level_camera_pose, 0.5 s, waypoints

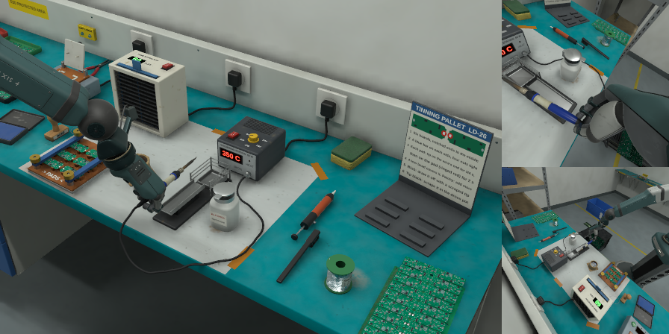R -219 831 1006, -19 89 41, 79 38 -47, 6, tips 16 35 124, 24 57 126, 6 56 124. Base. Camera 917, 0 60 80, 100 0 0
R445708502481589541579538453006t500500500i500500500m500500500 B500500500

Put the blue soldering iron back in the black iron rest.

R452708502483588545573542446000t500515495i498490496m500495497
